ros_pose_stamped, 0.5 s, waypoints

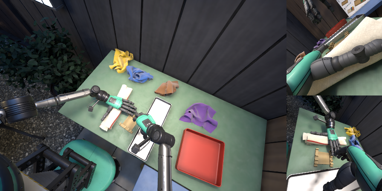R 437 -320 891, -8 5 -100, 57 82 0, 88, tips 15 -5 124, 21 98 125, 4 98 125, -13 99 122, -28 99 105. L 514 -156 729, 5 -41 -91, -8 91 -41, 96, tips 122 -3 33, 27 -143 97, 4 -154 102, -17 -145 97, -40 -123 85. Base. Camera 308 -365 1560, 41 15 -90, 45 -89 5
right_pose: {position: {x: 0.4370, y: -0.3203, z: 0.8908}, orientation: {x: -0.298, y: -0.953, z: -0.012, w: 0.045}}
right_gripper: {position: 0.0884}
right_thumb: {thumb_x: 0.0149, thumb_y: -0.0052, thumb_z: 0.1242}
right_index: {index_x: 0.0214, index_y: 0.0983, index_z: 0.1254}
right_middle: {middle_x: 0.0038, middle_y: 0.0982, middle_z: 0.1254}
right_ring: {ring_x: -0.0126, ring_y: 0.0989, ring_z: 0.1219}
right_little: {little_x: -0.0280, little_y: 0.0987, little_z: 0.1053}
left_pose: {position: {x: 0.5143, y: -0.1561, z: 0.7287}, orientation: {x: -0.046, y: 0.976, z: -0.211, w: 0.017}}
left_gripper: {position: 0.0960}
left_thumb: {thumb_x: 0.1223, thumb_y: -0.0033, thumb_z: 0.0328}
left_index: {index_x: 0.0269, index_y: -0.1433, index_z: 0.0967}
left_middle: {middle_x: 0.0044, middle_y: -0.1538, middle_z: 0.1018}
left_ring: {ring_x: -0.0174, ring_y: -0.1454, ring_z: 0.0969}
left_little: {little_x: -0.0398, little_y: -0.1231, little_z: 0.0848}
base: {forward: 0.0000, left: 0.0000, turn_left: 0.000}

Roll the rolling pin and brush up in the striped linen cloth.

right_pose: {position: {x: 0.4376, y: -0.3204, z: 0.8904}, orientation: {x: -0.298, y: -0.953, z: -0.012, w: 0.045}}
right_gripper: {position: 0.0879}
right_thumb: {thumb_x: 0.0150, thumb_y: -0.0051, thumb_z: 0.1243}
right_index: {index_x: 0.0211, index_y: 0.0978, index_z: 0.1253}
right_middle: {middle_x: 0.0038, middle_y: 0.0984, middle_z: 0.1254}
right_ring: {ring_x: -0.0126, ring_y: 0.0991, ring_z: 0.1219}
right_little: {little_x: -0.0279, little_y: 0.0987, little_z: 0.1058}
left_pose: {position: {x: 0.5122, y: -0.1576, z: 0.7274}, orientation: {x: -0.047, y: 0.976, z: -0.213, w: 0.012}}
left_thumb: {thumb_x: 0.1223, thumb_y: -0.0031, thumb_z: 0.0331}
left_index: {index_x: 0.0269, index_y: -0.1432, index_z: 0.0969}
left_middle: {middle_x: 0.0044, middle_y: -0.1537, middle_z: 0.1019}
left_ring: {ring_x: -0.0174, ring_y: -0.1453, ring_z: 0.0970}
left_little: {little_x: -0.0400, little_y: -0.1223, little_z: 0.0856}
